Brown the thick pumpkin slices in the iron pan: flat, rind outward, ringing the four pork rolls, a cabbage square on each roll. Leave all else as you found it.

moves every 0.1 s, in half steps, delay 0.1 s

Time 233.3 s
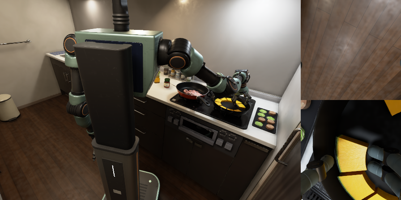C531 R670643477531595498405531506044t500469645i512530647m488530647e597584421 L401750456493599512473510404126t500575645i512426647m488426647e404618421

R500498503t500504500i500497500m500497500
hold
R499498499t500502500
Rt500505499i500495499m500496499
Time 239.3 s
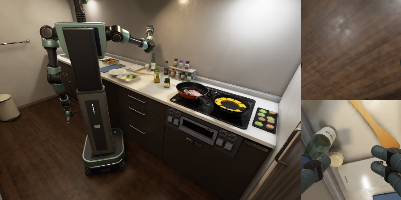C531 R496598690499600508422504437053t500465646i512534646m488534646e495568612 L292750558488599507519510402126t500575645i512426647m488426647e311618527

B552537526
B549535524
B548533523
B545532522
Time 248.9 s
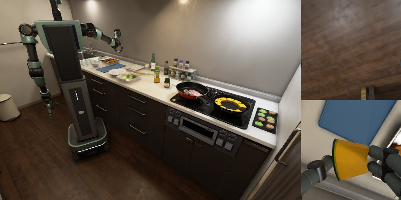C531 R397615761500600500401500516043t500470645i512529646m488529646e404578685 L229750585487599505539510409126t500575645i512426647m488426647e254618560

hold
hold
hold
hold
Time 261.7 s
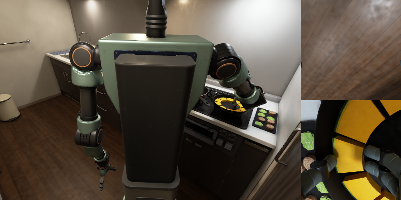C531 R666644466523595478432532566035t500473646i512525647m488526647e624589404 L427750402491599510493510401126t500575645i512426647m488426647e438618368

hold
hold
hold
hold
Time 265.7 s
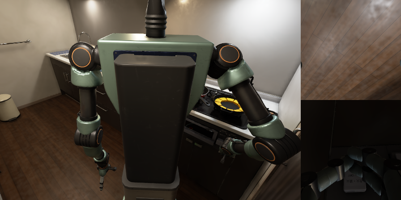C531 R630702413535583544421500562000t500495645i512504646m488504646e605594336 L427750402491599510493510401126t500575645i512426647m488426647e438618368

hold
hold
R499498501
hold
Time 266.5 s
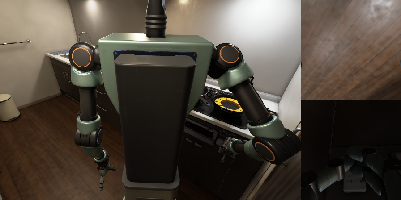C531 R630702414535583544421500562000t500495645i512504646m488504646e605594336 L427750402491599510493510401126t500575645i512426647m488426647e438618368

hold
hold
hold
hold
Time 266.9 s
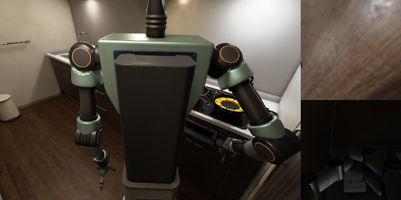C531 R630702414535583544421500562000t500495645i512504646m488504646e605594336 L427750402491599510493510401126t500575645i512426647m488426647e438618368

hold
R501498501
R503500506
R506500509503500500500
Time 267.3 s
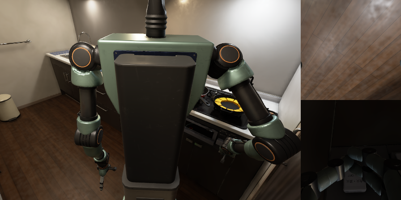C531 R630702414535583544421500562000t500495645i512504646m488504646e605594336 L427750402491599510493510401126t500575645i512426647m488426647e438618368

R507500510
R507500510500500500500
R507500510
R508500509
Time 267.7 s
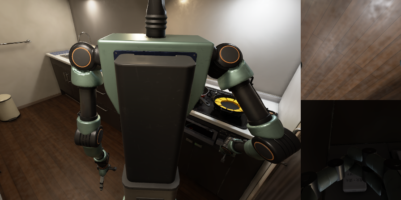C531 R632703416535582545421500562000t500495645i512504646m488504646e605595337 L427750402491599510493510401126t500575645i512426647m488426647e438618368

R507500507
R506500509
R506500511
R507500510
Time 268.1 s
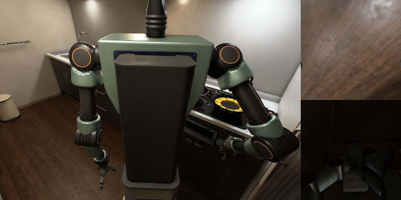C531 R633703417535582545421500562000t500495645i512504646m488504646e606596339 L427750402491599510493510401126t500575645i512426647m488426647e438618368

R507500507
R506500509
R506498509
R506498509
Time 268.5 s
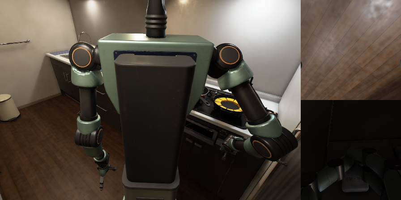C531 R635703420535582545421500562000t500495645i512504646m488504646e606596341 L427750402491599510493510401126t500575645i512426647m488426647e438618368

R506498509
R506498509
R506498509
R506500509
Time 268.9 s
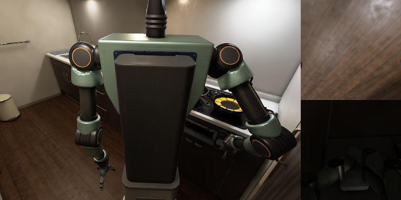C531 R636703422535582545421500562000t500495645i512504646m488504646e607597342 L427750402491599510493510401126t500575645i512426647m488426647e438618368

R508500509
R507498510
R506498509
R506498509
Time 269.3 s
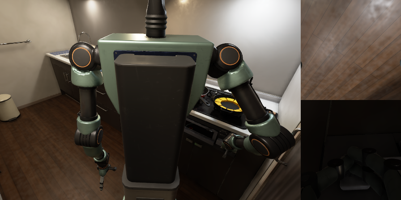C531 R638703424535582545421500562000t500495645i512504646m488504646e608598344 L427750402491599510493510401126t500575645i512426647m488426647e438618368

R507498510
R508498511
R508498511
R510498513m500498500
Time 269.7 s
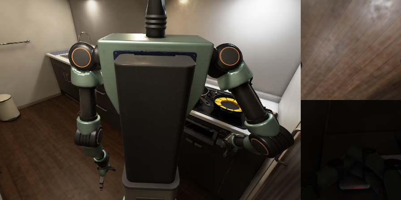C531 R639703425535583545421500562000t500495645i512504646m488504646e608598345 L427750402491599510493510401126t500575645i512426647m488426647e438618368

R511498514
R500500500500500500500
R499498501
hold
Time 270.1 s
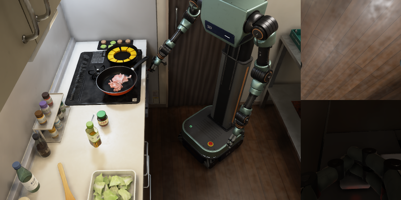C545 R483844673444583500501500400000t500495645i512504646m488504646e564739698 L632891520497599487582510556126t500575645i512426647m488426647e652759550

hold
hold
hold
R510498499500500502500
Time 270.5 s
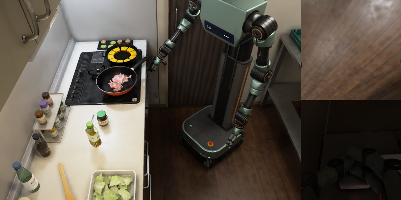C545 R483844672444583500500500400000t500495645i512504646m488504646e564739698 L632891520498599486582510556126t500575645i512426647m488426647e652759550

R526498499
R546498499
R562500499
R558500500
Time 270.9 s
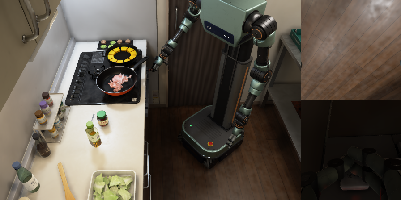C545 R488844672443582500500500400000t500495645i512504646m488504646e568737699 L632891520498599486582510556126t500575645i512426647m488426647e652759550

R544498499
R522498498
hold
hold
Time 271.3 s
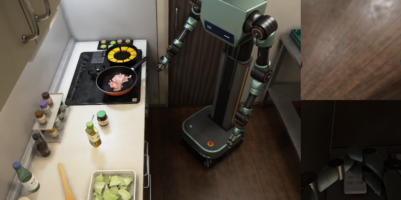C545 R498844672443582500500500400000t500495645i512504646m488504646e575736700 L632891520498599486582510556126t500575645i512426647m488426647e652759550

hold
hold
hold
hold
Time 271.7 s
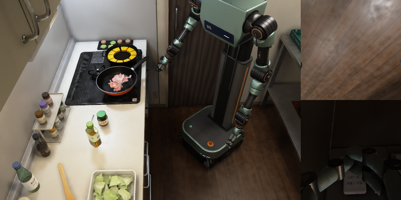C545 R497844672443582500500500400000t500495645i512504646m488504646e575736700 L632891520498599486582510556126t500575645i512426647m488426647e652759550

hold
hold
hold
hold
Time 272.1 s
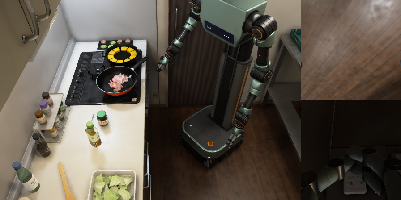C545 R497844672443582500500500400000t500495645i512504646m488504646e575736700 L632891520498599486582510556126t500575645i512426647m488426647e652759550

R516494482496510496500
R530486461491522491500t500501500i500499500m500500499
R539472431486532485500t500495500i500506500m500506500
R540460407482538482500t500495500i500505500m500505500
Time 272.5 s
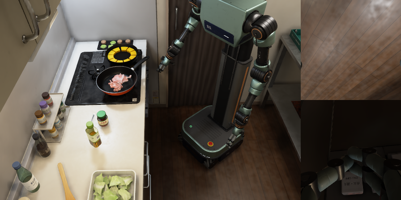C545 R501843668446584501492496400000t500495645i512504646m488504646e577736699 L632891520498599486582510556126t500575645i512426647m488426647e652759550

R529444392480534482500t500487501i500513501m500513501
R512434390480526482500t500495501i500505501m500505501
R499428396478518482500t500490500i500510500m500510500
R489422401478510486500t500497500i500503500m500503500
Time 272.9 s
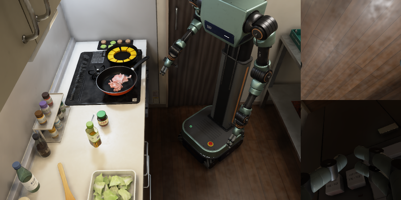C545 R507831646458591501467485407012t500485646i512514647m488514647e583740693 L632891520498599486582510556126t500575645i512426647m488426647e652759550

R484416403479502488500t500490500i500510500m500510500
R480414410481498490500t500497500i500504500m500504500
R477408416483494494500t500491500i500510500m500509500
R477404420483488496500t500497500i500503500m500503500
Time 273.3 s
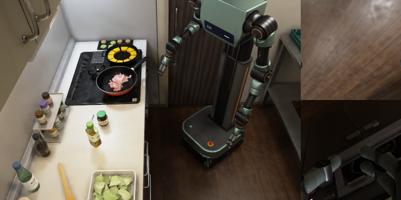C545 R504813625467594488461475411027t500478646i512521647m488521647e578745688 L632891520498599486582510556126t500575645i512426647m488426647e652759550

R474398424484482498500t500493500i500507500m500507500
R473396433486480501500
R472392441490476503500
R468386447493472507500
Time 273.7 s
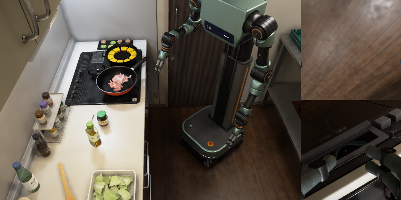C545 R499791608470592473471465411040t500471646i512528647m488528647e565749685 L632891520498599486582510556126t500575645i512426647m488426647e652759550

R460384460499470510500
R451388475505470512500
R434396499513474511500
R418412523521482508500
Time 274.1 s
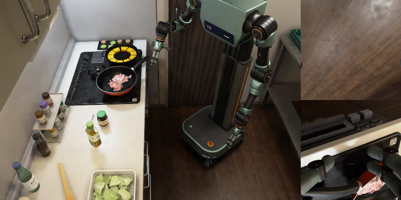C545 R490766598471590466494463407043t500470646i512529647m488529647e541747682 L632891520498599487582510556126t500575645i512426647m488426647e652759550

R406434546524494501500
R402454565524506495500
R408476580521518488500
R413490592518528484500
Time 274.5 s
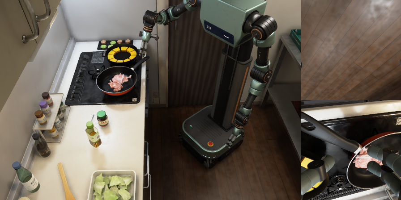C545 R470752608472594480500479402043t500470646i512529647m488529647e517731684 L632891520498599487582509556126t500575645i512426647m488426647e652759550

R422504599516534480500
R435516604514538476500
R445526610511542475500
R458534613509544475500
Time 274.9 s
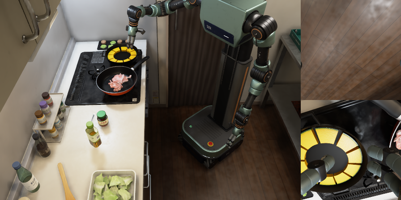C545 R453752630485599498474494404043t500470646i512529647m488529647e511719688 L632891520498599486582510556126t500575645i512426647m488426647e652759550

R472540614509544475500
R484542610508542477500
R493532587506534483500
R500520556505522489500
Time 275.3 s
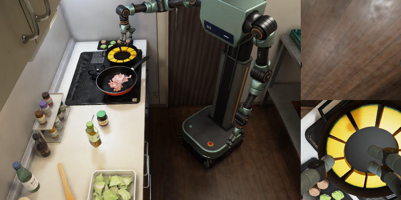C545 R446761655506600505444507417043t500470646i512529647m488529647e510713692 L632891520498599486582510556126t500575645i512426647m488426647e652759550

R503510526504510496500
hold
R504496500
R504496500500500500500
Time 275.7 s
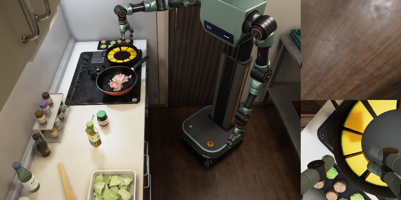C545 R445764662511599507436512424043t500470646i512529647m488529647e510712693 L632891520498599486582510556126t500575645i512426647m488426647e652759550

hold
hold
hold
R502496498 L502498500
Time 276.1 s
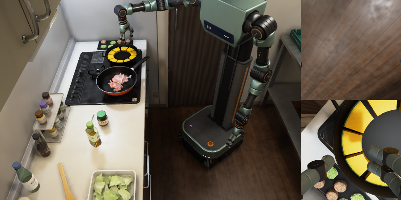C545 R445764663512599506436512424043t500470646i512529647m488529647e510712693 L632891520498599486582510556126t500575645i512426647m488426647e652759550

R502484498e500488498 L502486500e500486500
R504466500e500470500 L502470500e498470498
R504454500e500456502 L502456500e502458502
R504452500e500456502 L502454500e506456503
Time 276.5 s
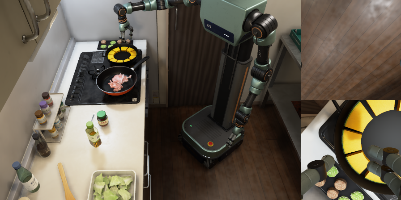C545 R445761662512599507436512424043t500470646i512529647m488529647e510709693 L632888520498599486582509556126t500575645i512426647m488426647e652756550

R504454500e500458500 L502456500e502458502
R502466500e502466498 L502468500e491464495
R502484500 Le489482493
L500498500
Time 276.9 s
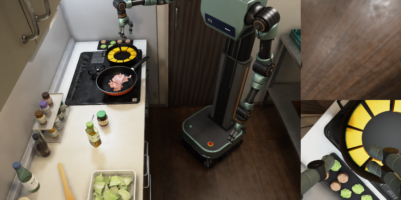C545 R445752662511599507436512424043t500470646i512529647m488529647e510700693 L632879520498599486582510556126t500575645i512426647m488426647e653747550

hold
hold
hold
hold
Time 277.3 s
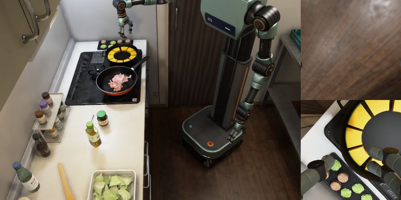C545 R445752662512599506436512424043t500470646i512529647m488529647e510700693 L632878520498599486582510556126t500575645i512426647m488426647e652746550

hold
B505501495
B515502485
B527503473
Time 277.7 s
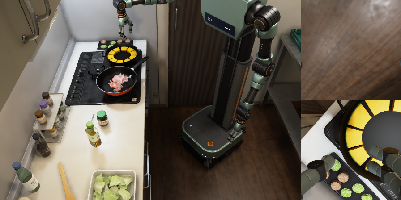C545 R445752663511599506436512424043t500470646i512529647m488529647e510700693 L631878520498599486583510556126t500575645i512426647m488426647e651746549

B539503462
B549504453
B556504445
B561504440
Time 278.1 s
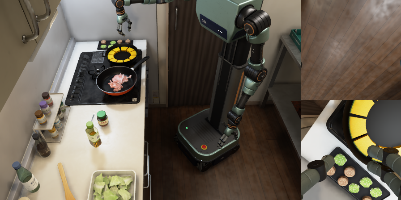C545 R441751671512599505428512432043t500470646i512529647m488529647e508700693 L610878508496599487588510546126t500575645i512426647m488426647e633746535

B563504438
B562504438
B558503442
B553503447
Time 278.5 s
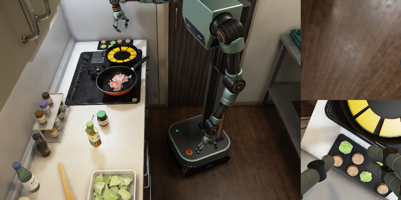C545 R434752684513599503416512446043t500470646i512529647m488529647e505700694 L569879493494599488595509529126t500575645i512426647m488426647e598746515

B547503454
B536503464
B525503474
B513502486
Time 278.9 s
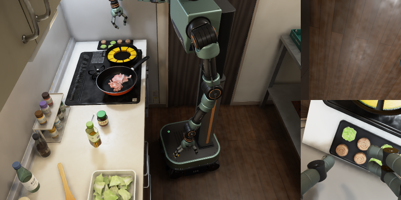C545 R430752696513599501410513459043t500470646i512529647m488529647e503699696 L537878488492599489598509515126t500575645i512426647m488426647e569746506

hold
hold
hold
hold
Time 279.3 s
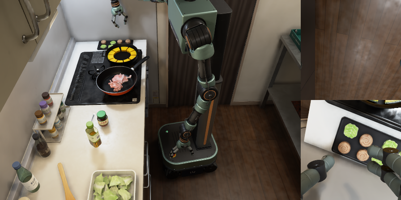C545 R431752699513599501409512461043t500470646i512529647m488529647e503699697 L533878487492599489599510513126t500575645i512426647m488426647e564746504

hold
hold
hold
hold
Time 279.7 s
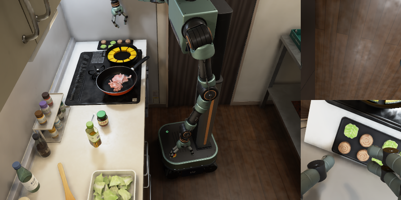C545 R431752699513599501409513461043t500470646i512529647m488529647e503700696 L533878487492599489599509513126t500575645i512426647m488426647e564746504

hold
hold
hold
R496514500500502502500
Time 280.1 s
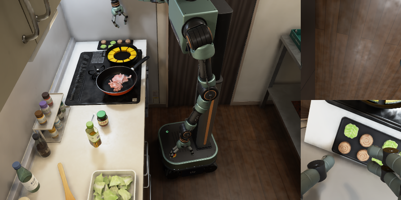C545 R431752699513599501409512461043t500470646i512529647m488529647e503700696 L533878487492599489599510513126t500575645i512426647m488426647e564746504

R488534503499502506500
R481564506497502510500
R477588511499504512500
R481602508501504514500
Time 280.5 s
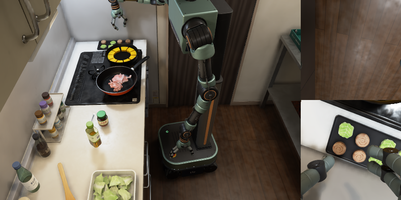C545 R428760700509600499408508462043t500470646i512529647m488529647e502704694 L533878487492599489599510513126t500575645i512426647m488426647e564746504

R485598506501504514500
R492576503503504510500
R498548500
R502520500
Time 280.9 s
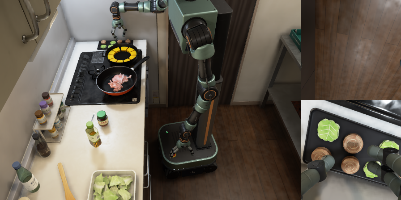C545 R424781701501600499406501465043t500470646i512529647m488529647e502714687 L533878487492599489599510513126t500575645i512426647m488426647e564746504

R502504498500500502500
hold
hold
hold
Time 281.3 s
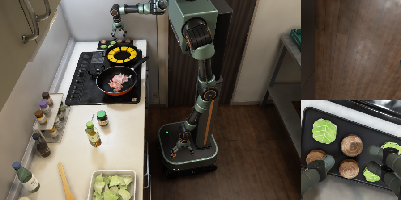C545 R424784701500600500406500466043t500470646i512529647m488529647e502716686 L533878487492599489599510513126t500575645i512426647m488426647e564746504

hold
R504496500
R504494500
hold
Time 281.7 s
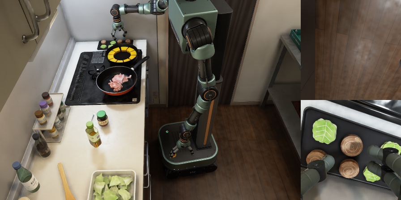C545 R424784701500600500406500466043t500470646i512529647m488529647e502715686 L533878487492599489599510513126t500575645i512426647m488426647e564746504

hold
hold
hold
hold
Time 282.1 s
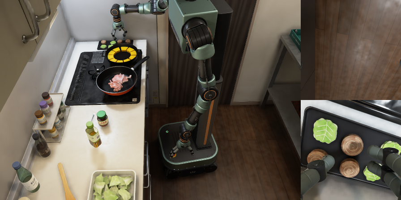C545 R424783702500600500406500466043t500470646i512529647m488529647e502715687 L533878487492599489599510513126t500575645i512426647m488426647e564746504

R502516498
R502536498
R500548498
R498548498
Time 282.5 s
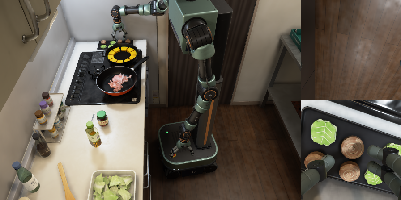C545 R424788701500600500406500466043t500470646i512529647m488529647e501717685 L533878487492599489599510513126t500575645i512426647m488426647e564746504

R500542498
R502530498
R504518498
R502508500
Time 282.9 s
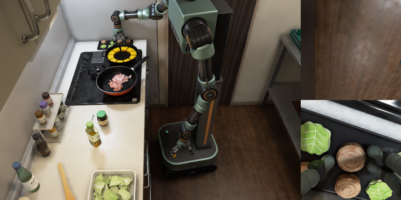C545 R424797701500600500406500466043t500470646i512529647m488529647e498721680 L533878487492599489599509513126t500575645i512426647m488426647e564746504

R502502500
hold
hold
hold
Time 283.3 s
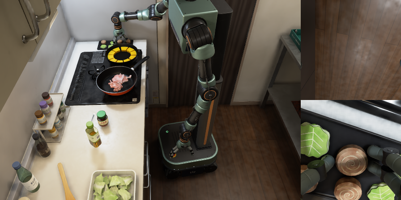C545 R424799701500600500406500466043t500470646i512529647m488529647e498721679 L533878487492599489599510513126t500575645i512426647m488426647e564746504

hold
hold
Rt500505500i500495500m500494500
hold
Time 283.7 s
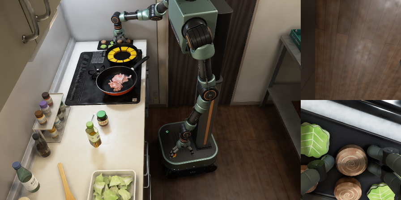C545 R424799701500600500406500466043t500470646i512529647m488529647e498721679 L533878487492599489599510513126t500575645i512426647m488426647e564746504

Rt500505500i500495500m500494500
Rt500500499i500495500m500500499
Rt500503499i500498499m500497499
Rt500505499m500496499
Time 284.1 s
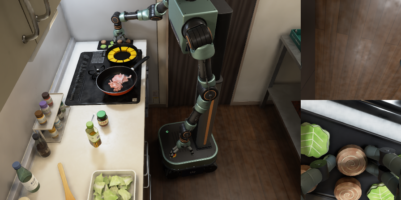C545 R424799701500600500406500466036t500472646i512525647m488526647e498721679 L533878487492599489599510513126t500575645i512426647m488426647e564746504

hold
hold
Ri500498500
R502494498
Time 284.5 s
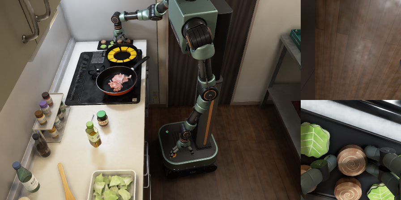C545 R424799701500600500406500466035t500474646i512525646m488526647e498721679 L533878487492599489599510513126t500575645i512426647m488426647e564746504

R502488498
R502478500
R502466500
R500452500500508500500
